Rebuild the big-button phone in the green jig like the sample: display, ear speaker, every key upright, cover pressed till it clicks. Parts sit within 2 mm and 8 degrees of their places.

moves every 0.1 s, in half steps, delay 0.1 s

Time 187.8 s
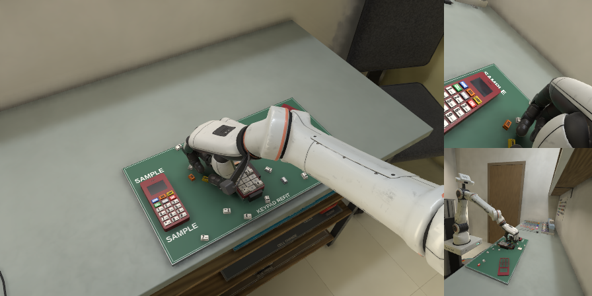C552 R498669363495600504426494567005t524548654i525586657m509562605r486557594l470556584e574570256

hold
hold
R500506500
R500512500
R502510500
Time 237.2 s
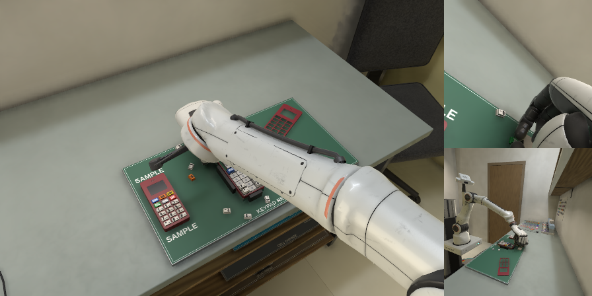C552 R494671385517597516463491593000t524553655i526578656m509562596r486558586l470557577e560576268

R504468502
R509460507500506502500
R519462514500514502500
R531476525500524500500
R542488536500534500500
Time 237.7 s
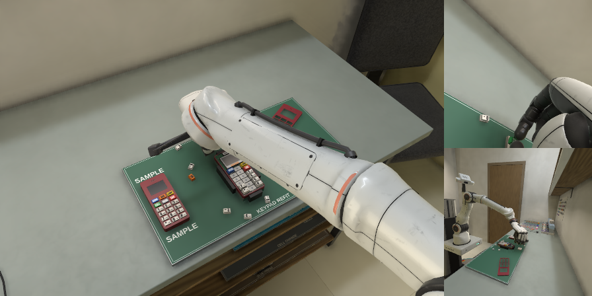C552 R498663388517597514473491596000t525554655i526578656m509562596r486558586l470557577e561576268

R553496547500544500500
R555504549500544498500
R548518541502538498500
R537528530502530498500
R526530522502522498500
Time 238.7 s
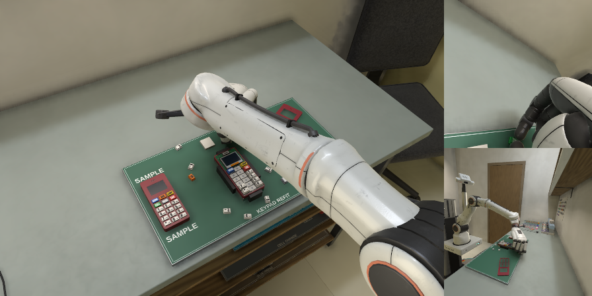C552 R512671401522597505515491599000t525554655i526578656m509562596r486558586l470557577e554584281

R502500498
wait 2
Rt500501499i500499500
Rt501500500i500499500
Rt500499500i500501500
Rt500498500i500502500
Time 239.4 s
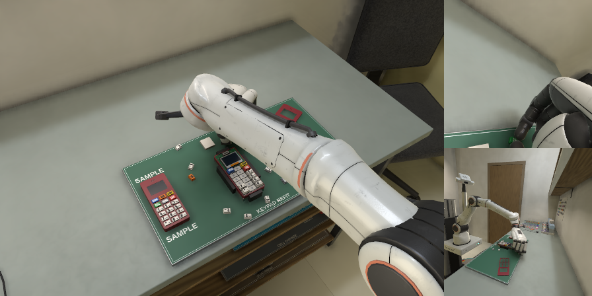C552 R512671400522597506515491599000t525553655i526579656m509562596r486558586l470557577e554584280

Rt500497500i500503500
Rt500497500i500504500m500500503r500500503l500499502
Ri499503500r500498504l501498504
Ri499502500m500500503r500499506l501498504
Rm499500503r500500503l501499503
Rm499500503r500500503l500500502
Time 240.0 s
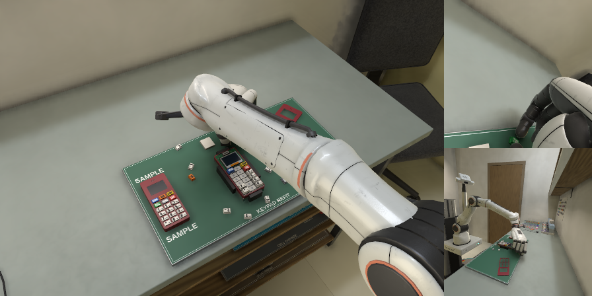C552 R512671400522597506515491599002t525550655i525584657m509562601r486556592l469555583e554584280

Rm500500503r500500502l500500502
Rm500500503r500500502
Rm500500503l501501501
Rm500500503
Rm500500503
R502492498t500499500i500501500
R502480498
R502468500500496500500
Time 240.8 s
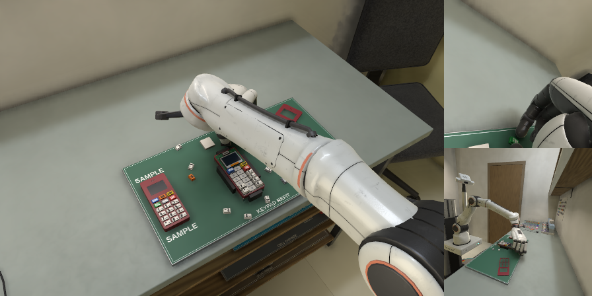C552 R512669400522597506515491598003t525549655i525585657m509562606r486557594l470556584e555583280

R502462500500492502500
R502468500500484502500
R502480498500470504500
R502494498501458506500
R504498500499448508500
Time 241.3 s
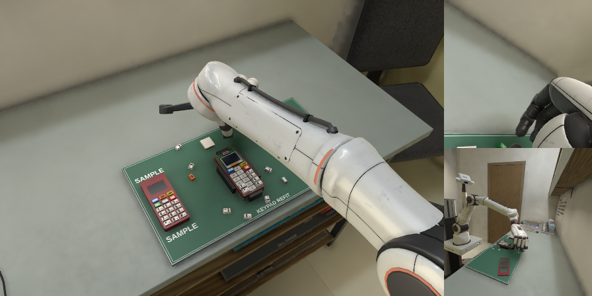C552 R512663401519598510493491599004t525549655i525585657m509562606r486557594l470556584e560579276

R504498500497448508500
R504498502499456508500
R502496500499462508500
R504498500497462508500
R504496502497462508500
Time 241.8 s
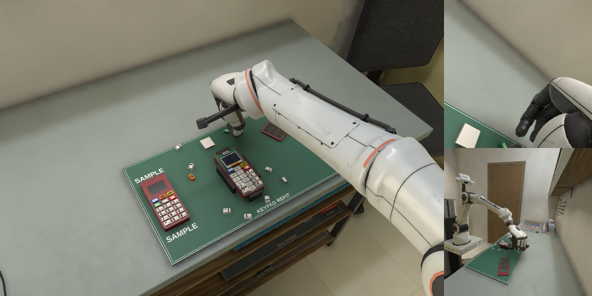C552 R512664401509599513453493588004t525549655i525585657m509562606r486557594l470556584e567577274

R502498502497464506500
R500498502497462506500
R502498502495460507500
R502500502495456507500
R500498500495454507500
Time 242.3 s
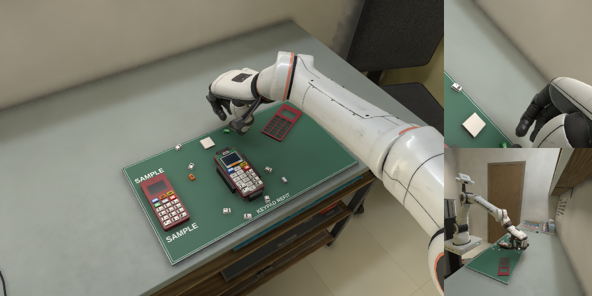C552 R511663401502599512427493568004t525549655i525585657m509562606r486557594l470556584e570579280

R500500500493448507500
R500500502491444507500
R498502502490450505500
R500506500492458503500
R500516500494472503500
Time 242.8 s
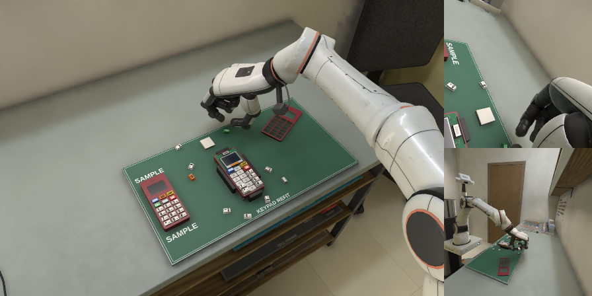C552 R510664402494600505403493525004t525549655i525585657m509562606r486557594l470556584e570589295

R500526500494482501500
R500524498496490500500
R500518498
R502506498498498500500
hold
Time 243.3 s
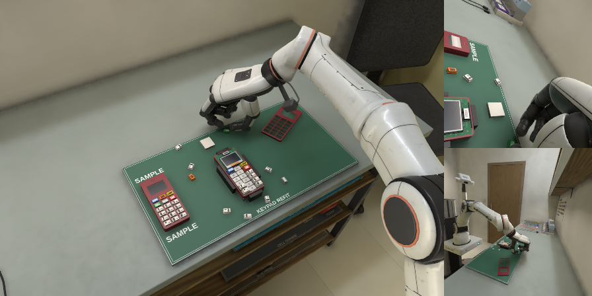C552 R510669402494600502402493516004t525549655i525585657m509562606r486557594l470556584e570594300

hold
hold
R500506498
R500512498
R500512498
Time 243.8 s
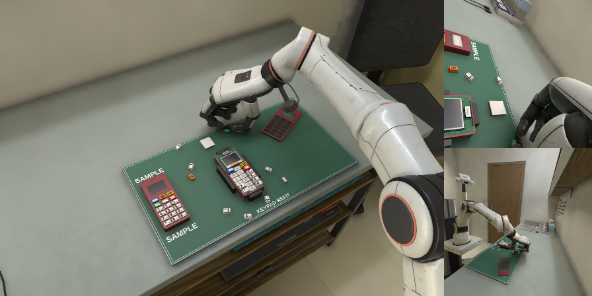C552 R510671401494600501401494516004t525549655i525585657m509562606r486557594l470556584e569595301

R502504498
R502500498
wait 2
Rt500505500i501495500
hold
Ri500495500
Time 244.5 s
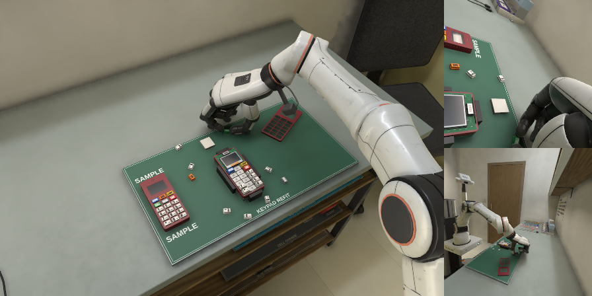C552 R510672401494600501401494516000t525551655i526583657m509562606r486557594l470556584e569595301

Rt500500499i500498499
Rt500502498i500497498m500500496r500501497l500500498
Rm500499495r500500496l500500496
Rt500504498i500497498r500500496
Rm500500495r500500496l501501496
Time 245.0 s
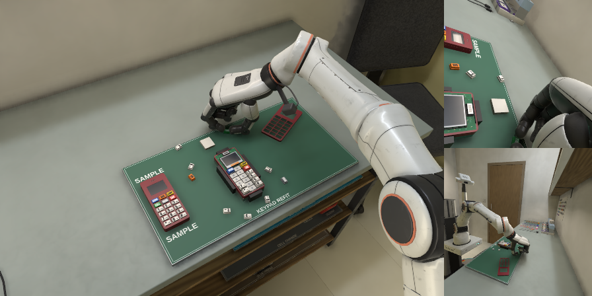C552 R510672401494600501401494516000t524551655i526582657m509561602r486557590l470556581e569595301

hold
Rm500501497r500501497l500501497
Rm500501498r500502498
R500492498
R500480498
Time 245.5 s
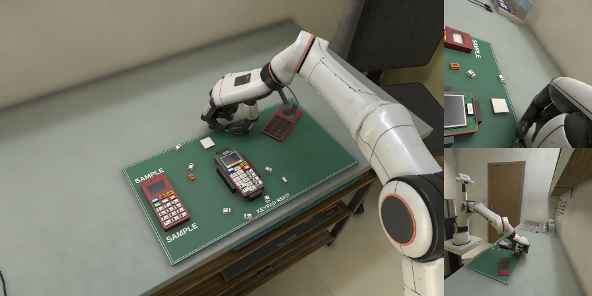C552 R510672401494600501401494516000t524551655i525582657m509562596r486558586l469557577e570595301

R502468496502504502500
R501462494500508502500
R503460490500518500500
R502462484500530500500
R503470474500542500500
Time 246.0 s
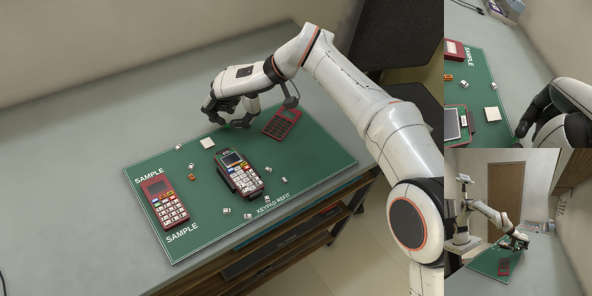C552 R510663400493600502404493526000t524551655i525582657m509562596r486559585l469557577e571588293

R505484467500554500500
R505492465502558500500
R505496465502558498500
R505496467502554498500
R505498471502546498500
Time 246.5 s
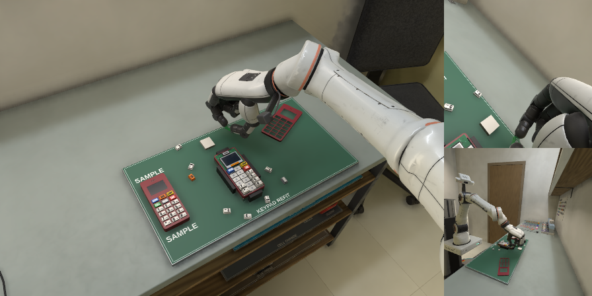C552 R511660392495600504428493569000t524551655i525582657m509562596r486559585l469557577e572575272

R504496476502542498500
R502498478500540498500
R502498476500538498500
R504498476502538498500
R504498478502536498500
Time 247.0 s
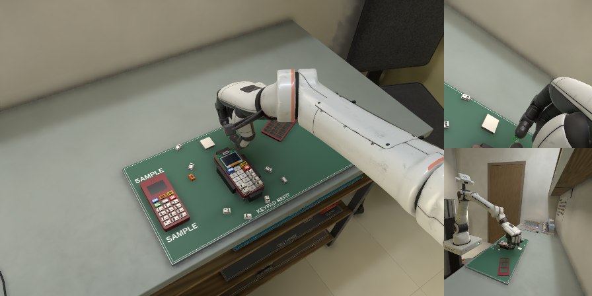C552 R513660385497600507464493593000t524551655i525582657m509562596r486559585l469557577e573571261

R502498478500538498500
R502500476498542498500
R503498474500546496500
R503500470500552496500
R503500468500558496500
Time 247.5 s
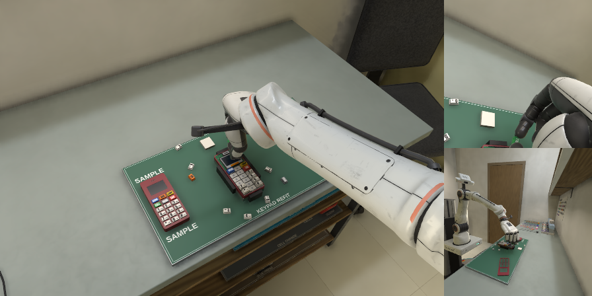C552 R513660379499600507505493600000t524551655i525582657m509562596r486559585l469557577e571571257

R505502465500564496500
R505502465500564496500
R503502466498562498500
R503502466498564498500
R503504466498562496500
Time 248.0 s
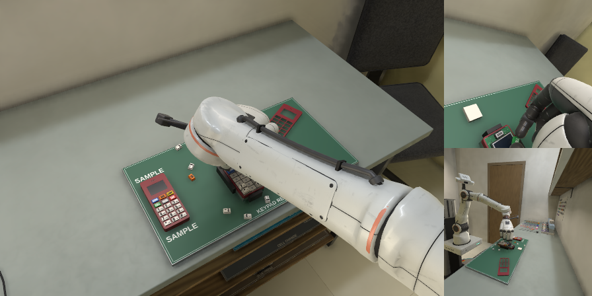C552 R514660370502600507555493583000t524551655i525582657m509562596r486559585l469557577e563573260

R501504466496560496500
R501504472496554498500
R502506478496544498500
R502510482496532498500
R503514488498520498500
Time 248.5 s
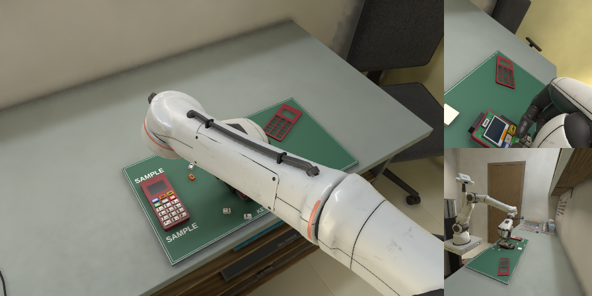C552 R514661363505600505587493548000t524551655i525582657m509562596r486559585l469557577e554578268

R503516494498510498500
R502514496498506498500
R502508498
hold
hold
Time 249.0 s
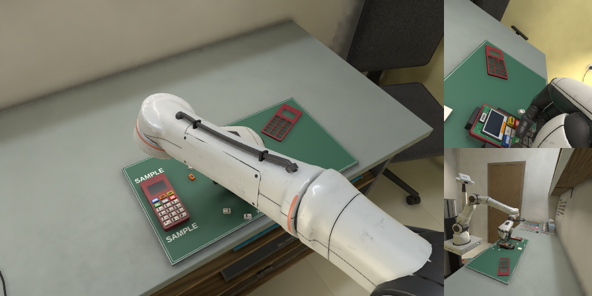C552 R514664362507600503591492541000t524551655i525582657m509562596r486559585l469557577e552579269

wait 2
R502504500
R504508500500498500500
R504508500
R502502498
hold
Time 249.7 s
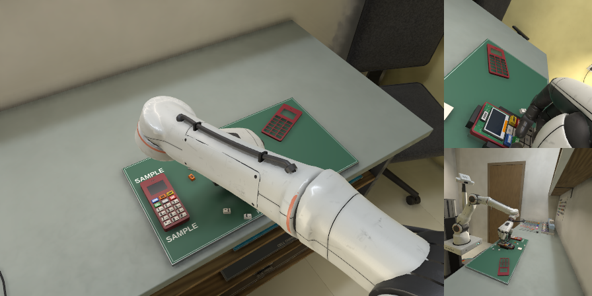C552 R514666362507600503590492542000t524551654i525582657m509562596r486559585l469557577e552579270

hold
R502500500
Rt501503499i501496498m500500499r500500499
hold
hold
